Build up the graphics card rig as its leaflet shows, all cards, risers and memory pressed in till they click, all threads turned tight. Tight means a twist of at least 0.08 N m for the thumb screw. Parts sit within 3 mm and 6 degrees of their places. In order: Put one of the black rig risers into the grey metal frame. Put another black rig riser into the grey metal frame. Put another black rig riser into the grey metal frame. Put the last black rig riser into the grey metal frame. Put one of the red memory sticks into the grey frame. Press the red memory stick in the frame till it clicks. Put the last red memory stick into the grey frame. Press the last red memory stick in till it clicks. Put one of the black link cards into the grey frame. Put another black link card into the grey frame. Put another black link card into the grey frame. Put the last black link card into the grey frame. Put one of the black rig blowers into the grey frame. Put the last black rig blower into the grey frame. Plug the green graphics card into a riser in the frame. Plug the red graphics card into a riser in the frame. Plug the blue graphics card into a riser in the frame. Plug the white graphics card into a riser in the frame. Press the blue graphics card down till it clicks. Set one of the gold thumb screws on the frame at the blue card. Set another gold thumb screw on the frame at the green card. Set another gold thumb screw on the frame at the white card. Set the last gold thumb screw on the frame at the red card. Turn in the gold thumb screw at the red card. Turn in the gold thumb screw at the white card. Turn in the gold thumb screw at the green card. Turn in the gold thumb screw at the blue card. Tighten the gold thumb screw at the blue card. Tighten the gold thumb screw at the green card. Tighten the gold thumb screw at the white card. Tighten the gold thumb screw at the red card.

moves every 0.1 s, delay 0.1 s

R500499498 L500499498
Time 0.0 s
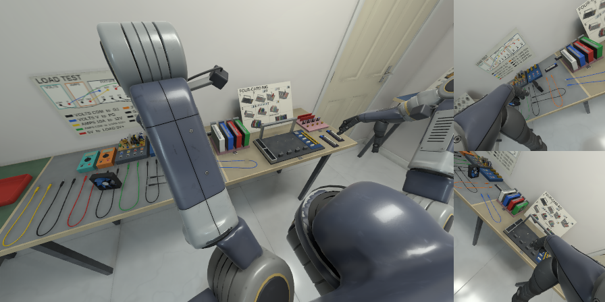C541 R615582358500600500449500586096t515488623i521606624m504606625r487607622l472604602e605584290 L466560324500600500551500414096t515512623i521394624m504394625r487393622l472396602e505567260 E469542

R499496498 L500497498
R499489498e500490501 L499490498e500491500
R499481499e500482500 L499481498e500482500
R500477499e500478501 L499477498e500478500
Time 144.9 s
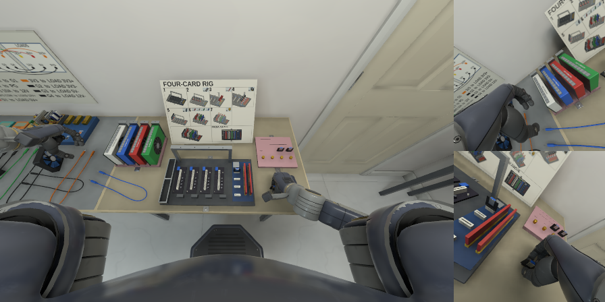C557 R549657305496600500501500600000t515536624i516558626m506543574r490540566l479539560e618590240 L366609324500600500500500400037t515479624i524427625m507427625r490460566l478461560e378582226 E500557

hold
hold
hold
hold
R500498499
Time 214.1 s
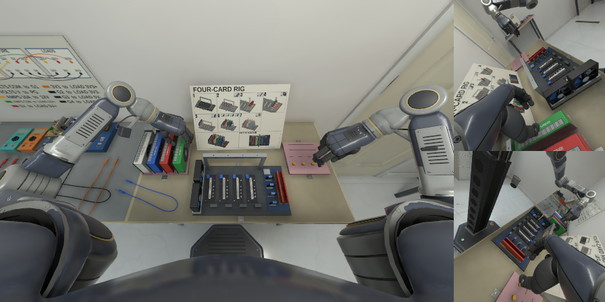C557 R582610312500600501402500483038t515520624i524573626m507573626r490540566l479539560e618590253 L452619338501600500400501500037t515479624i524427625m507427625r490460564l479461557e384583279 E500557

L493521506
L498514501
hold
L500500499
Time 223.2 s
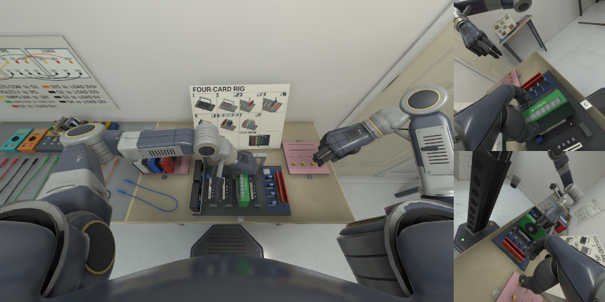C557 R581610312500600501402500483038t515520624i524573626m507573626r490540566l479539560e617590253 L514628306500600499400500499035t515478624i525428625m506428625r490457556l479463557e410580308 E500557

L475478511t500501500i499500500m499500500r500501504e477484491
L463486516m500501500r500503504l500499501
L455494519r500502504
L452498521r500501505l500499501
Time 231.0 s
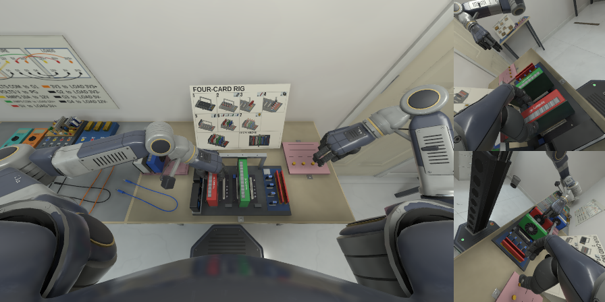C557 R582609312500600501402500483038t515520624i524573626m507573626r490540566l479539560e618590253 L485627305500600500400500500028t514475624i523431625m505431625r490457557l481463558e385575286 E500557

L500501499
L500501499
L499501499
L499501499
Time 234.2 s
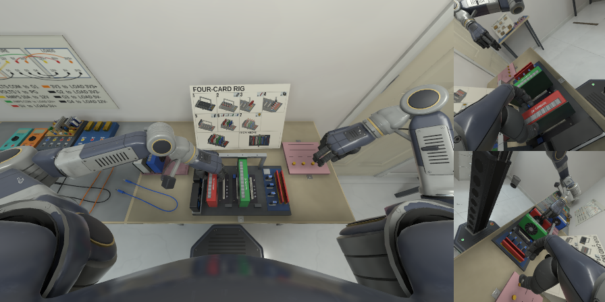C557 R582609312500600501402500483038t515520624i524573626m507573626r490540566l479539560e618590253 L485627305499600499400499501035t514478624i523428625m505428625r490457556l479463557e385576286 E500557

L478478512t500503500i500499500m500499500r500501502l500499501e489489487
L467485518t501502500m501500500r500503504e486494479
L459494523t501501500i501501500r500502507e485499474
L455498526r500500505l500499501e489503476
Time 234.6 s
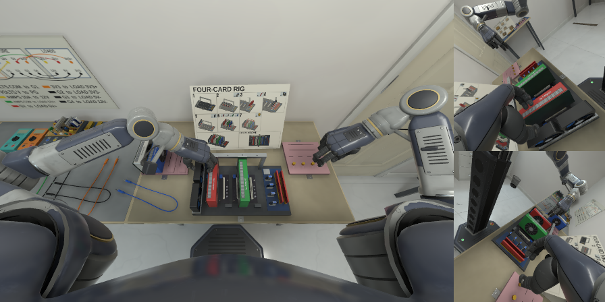C557 R582610312500600501402500483038t515520624i524573626m507573626r490540566l479539560e617590253 L474619312499600500400499501040t514481624i523426625m506426625r490459559l479462558e381572281 E500557

L455498526500500500500r500500504e492501481
L455498525500500500500t500499500l500499501e494500485
L456498525r500500502e496499490
L456498525r500500502e498497496
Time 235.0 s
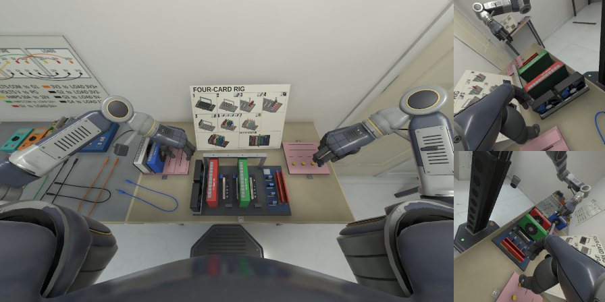C557 R582610312500600501402500483038t515520624i524573626m507573626r490540566l479539560e618590253 L454619324500600500400500501039t515481624i524427625m506426625r490459564l478461559e377572271 E500557

L455498526e499496500
L456498526r500501501e500496503
L458499525501500500500r500501501e502498507
L463506521e503501508
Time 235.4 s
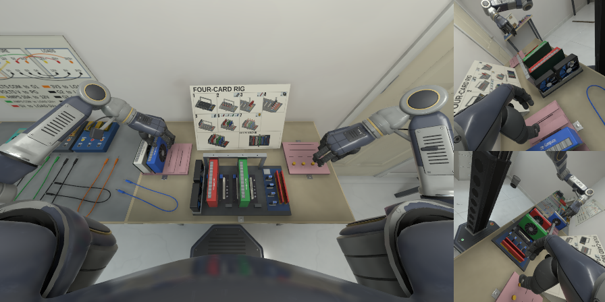C557 R582610312500600501402500483038t515520624i524573626m507573626r490540566l479539560e618590253 L434618336500600500400500501039t515480624i524427625m506426625r490459566l478461560e376571270 E500557

L469513517e504503509
L480519511e504506507
L491521505
L497514500
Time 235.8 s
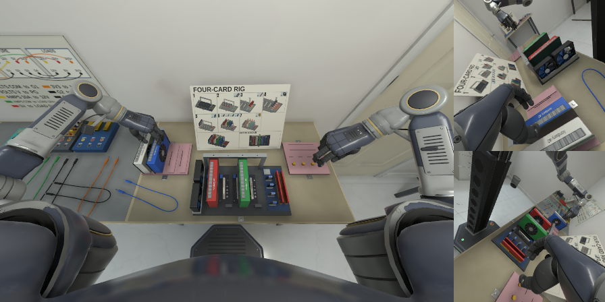C557 R582610312500600501402500483038t515520624i524573626m507573626r490540566l479539560e618590253 L423624343501600500400501501039t515480624i524427625m506427625r490460566l479461560e378573273 E500557

hold
hold
hold
L500506500
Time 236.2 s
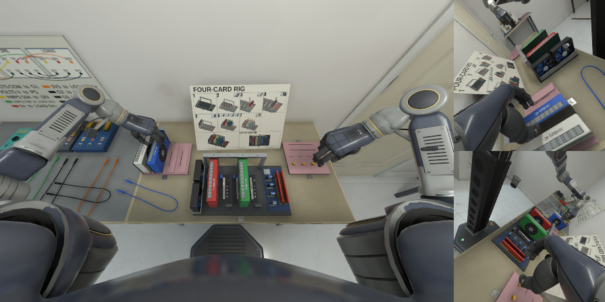C557 R582610312500600501402500483038t515520624i524573626m507573626r490540566l479539560e618590253 L422627343500600500400500501039t515480624i524427625m506427625r490460566l479461560e378575273 E500557

L500513500500499500500
L500515500
L500512499
L501507499
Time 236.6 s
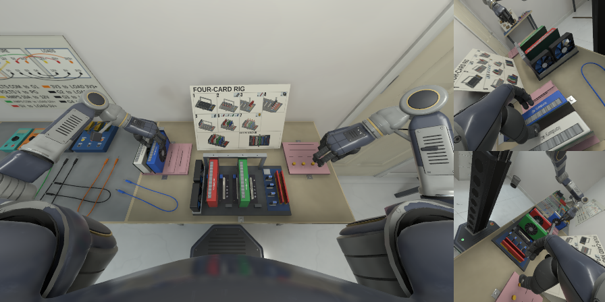C557 R582610312500600501402500483038t515520624i524573626m507573626r490540566l479539560e618590253 L422632343500600500400500500038t515480624i524427625m506427625r490460566l479461560e379577273 E500557

hold
Lt500501501
hold
Lt500502500i500503500m500503500
Li500504500m500504500
Lt500501500m500504501
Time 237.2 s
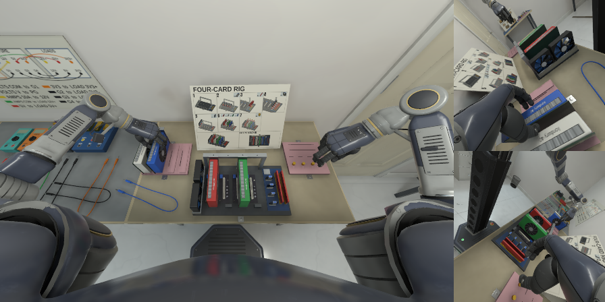C557 R582610312500600501402500483038t515520624i524573626m507573626r490540566l479539560e618590253 L422633343500600500400500500037t515479625i524427625m506427625r490460566l479461560e379578273 E500557

Li500504500m500504500
Li500503500m500505500
Li500504500m500503500
Lt501491499i499502500m500503499
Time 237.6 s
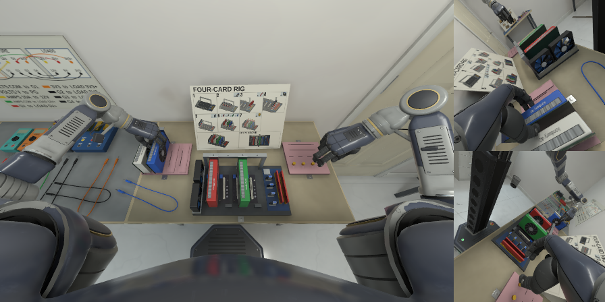C557 R582610312500600501402500483038t515520624i524573626m507573626r490540566l479539560e618590253 L423633343500600500400500500033t515480624i524432625m506432625r490460566l479461560e379578273 E500557

Lt502475494i499509498m500510496r500500497l500500498
Lt504461486i498516495m499517492l501500497
Lt504460483i498519493m499520491r500500497
L500499498t504459483i497521492m499522490r500500497l501499497
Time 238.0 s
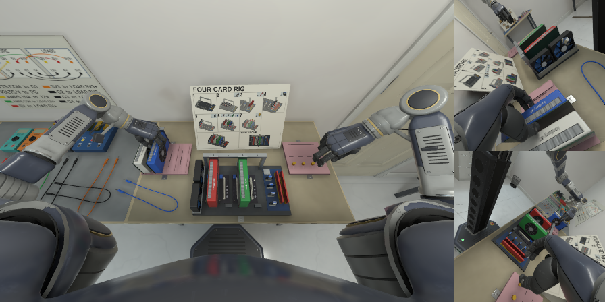C557 R582610312500600501402500483038t515520624i524573626m507573626r490540566l479539560e618590253 L422633343500600500400500500029t515476624i524432625m506432625r490460564l478461558e379578273 E500557

L500494499r500500497
L500488499t505460483l501500498e498491502
L502478498r500500497l500500498
L505470497
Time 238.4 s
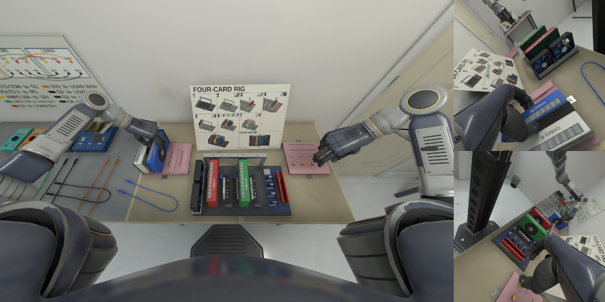C557 R582610312500600501402500483038t515520624i524573626m507573626r490540566l479539560e618590252 L422631343500600500400500500028t515476624i523433625m507433625r490460561l479460555e379577272 E500557

L516468493i498521493r500499497l500500498
L528471489e498487502
L538474486r500499498l500499498e499487504
L543475484e500488506
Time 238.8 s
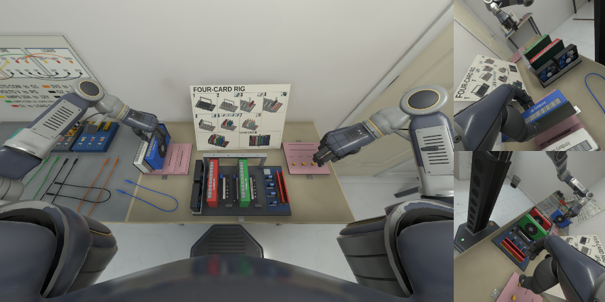C557 R582610312500600501402500483038t515520624i524573626m507573626r490540566l479539560e618590253 L429619340500600500400500500028t515476624i524433625m507433625r490459558l479460553e377571272 E500557

L545475482e502490509
L544475482500500500500r500499499l500499499e503490511
L544476483e504487514
L544476483e506485517
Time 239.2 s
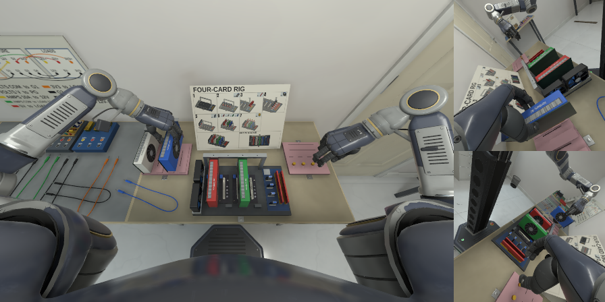C557 R582610312500600501402500483038t515520624i524573626m507573626r490540566l479539560e618590253 L448608333499600500400499500028t515476624i525433625m507433625r490459557l478459551e377566275 E500557

L544476483t505459482r499498499e509485521
L545476483e511484523
L546479482e515483526
L546482482e518483527
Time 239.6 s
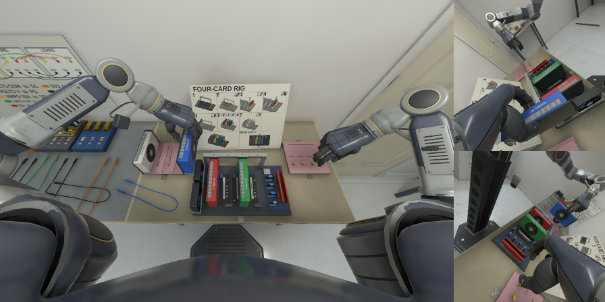C557 R582609312500600501402500483038t515520624i524573626m507573626r490540566l479539560e618590253 L468598326499600500400499500028t515476624i525433625m507433625r490457556l478458551e381559284 E500557

L547489481e521484528
L548495481e525483529
L548499481e530485530
L548500481e535487530
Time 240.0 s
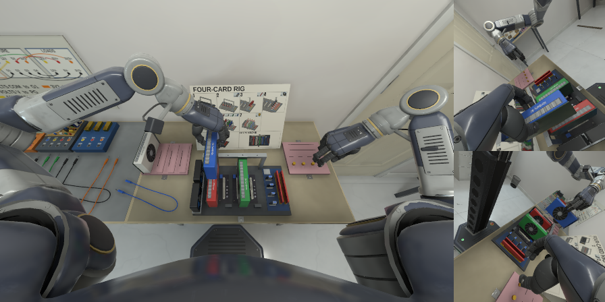C557 R582610312500600501402500483038t515520624i524573626m507573626r490540566l479539560e618590253 L490593318499600500400499500028t515476624i525433625m507433625r490457555l478458551e391551297 E500557

L548501481e537486528
L548502481e542485526
L547502482e545489524
L544504483e544492520
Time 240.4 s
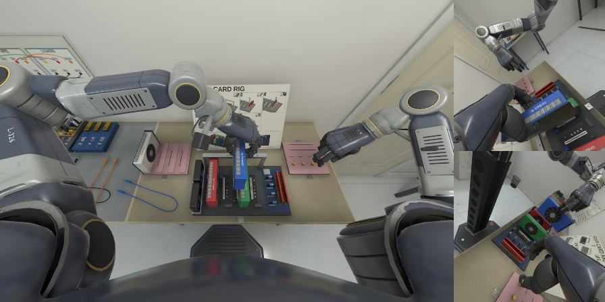C557 R582610312500600501402500483038t515520624i524573626m507573626r490540566l479539560e617590253 L511595310499600500400499500028t515476624i525433625m507433625r490457555l478458551e408544310 E500557

L535514486e537499515
L525525490e528507511
L513536495e517515508
L503544498e509519505
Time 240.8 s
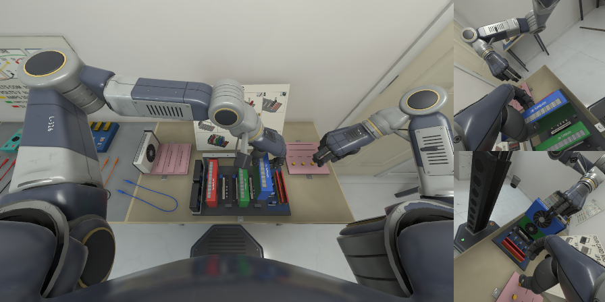C557 R581610312500600501402500483038t515520624i524573626m507573626r490540566l479539560e617590253 L527601304499600500400499500028t515476624i525433625m507433625r490457555l478458551e425543317 E500557

L498545500e505522503
L497540501e504522502
L498530503e501516502
L499520503
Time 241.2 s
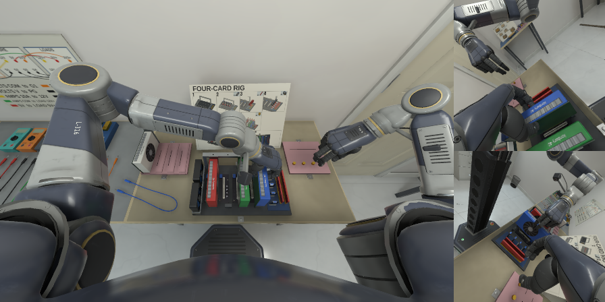C557 R581608312500600501402500483038t515520624i524573626m507573626r490540566l479539560e618590253 L529619304499600500400499500028t515476624i525433625m507433625r490457555l478458551e428551319 E500557

L499509501
L498502499t506459482m498521491
L499498499
hold
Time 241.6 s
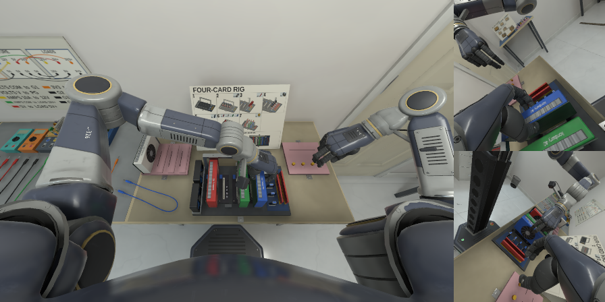C557 R581610312500600501402500483038t515520624i524573626m507573626r490540566l479539560e617591252 L529627305500600500400500500028t515476624i525433625m507433625r490457555l478458551e428556319 E500557

Ll502502504
hold
Ll502502504
Ll502502504
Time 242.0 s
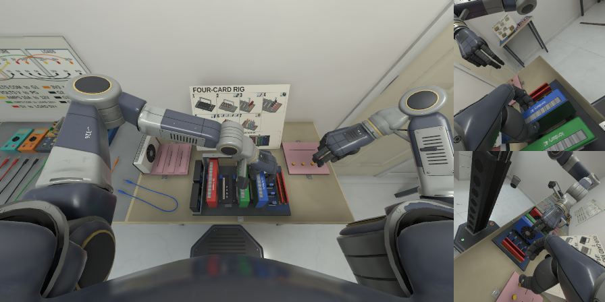C557 R581610312500600501402500483038t515520624i524573626m507573626r490540566l479539560e617591252 L529627305500600500400500500028t516476624i524433625m506433625r490457556l479460553e428556319 E500557

Ll502502503
Ll502502503
hold
hold
hold
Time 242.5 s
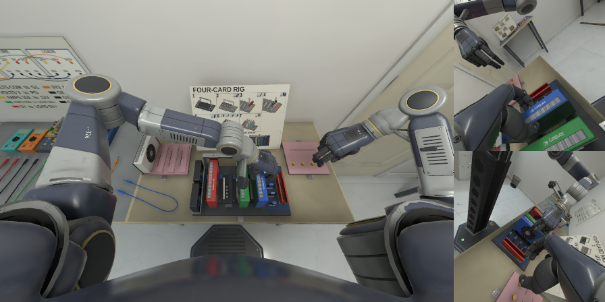C557 R581610312500600501402500483038t515520624i524573626m507573626r490540566l479539560e617591252 L529627305500600500400500500028t516476624i524433625m506433625r489456556l480463558e428556319 E500557

hold
L499500499500501500500
L499501499500502500500
L499502499
L499501499
L499501499
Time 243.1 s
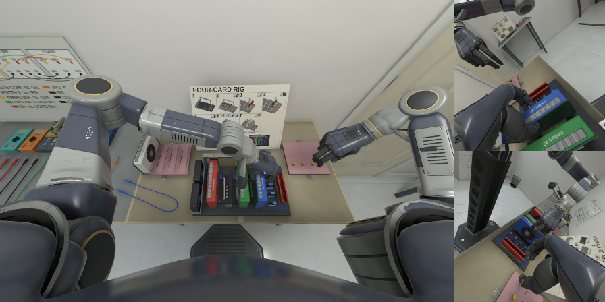C557 R581610312500600501402500483038t515520624i524573626m507573626r490540566l479539560e617591252 L529628305499600500400499502028t516476624i524433625m506433625r489456556l480463558e428557319 E500557

L499501499
L499502499
L499502499
hold
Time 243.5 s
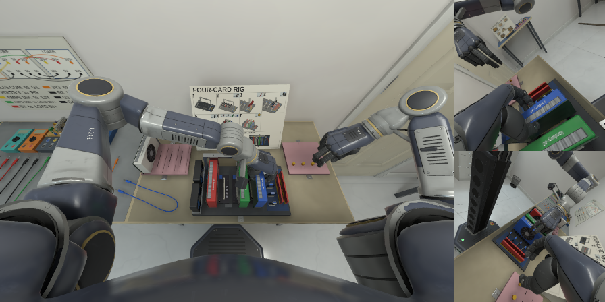C557 R581610312500600501402500483038t515520624i524573626m507573626r490540566l479539560e617591253 L529629305500600500400500502028t516476624i524433625m506433625r489456556l480463558e429557319 E500557

L498501499
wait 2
L498502499
L497504499499500500500
L496506499
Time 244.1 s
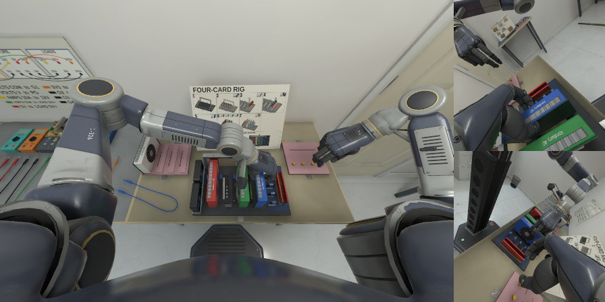C557 R581610312500600501402500483038t515520624i524573626m507573626r490540566l479539560e617591253 L529629305500600500400500502028t516476624i524433625m505433625r489456556l480463558e428558319 E500557

L496507499
L496509500
L495511500
L495512499
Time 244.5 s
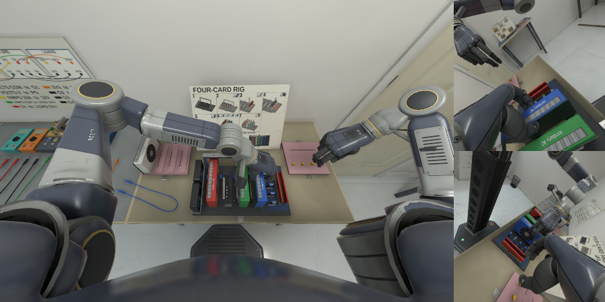C557 R581610312500600501402500483038t515520624i524573626m507573626r490540566l479539560e617591253 L529630306500600499400500502028t516476624i524433625m505433625r489456556l480463558e428559319 E500557

L496511499
L496511499
L497510499
L498505499
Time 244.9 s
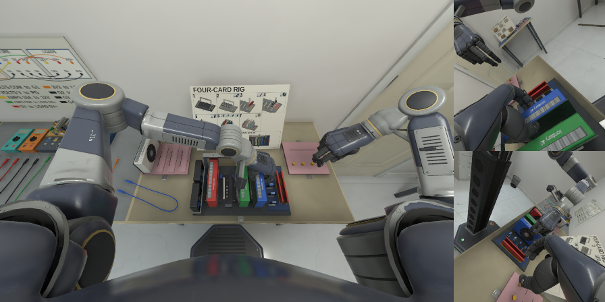C557 R581610312500600501402500483038t515520624i524573626m507573626r490540566l479539560e617591253 L529631306501600499400501502028t516476624i524433625m505433625r489456556l480463558e428560319 E500557

L499500499e502496501
L499500499
hold
hold
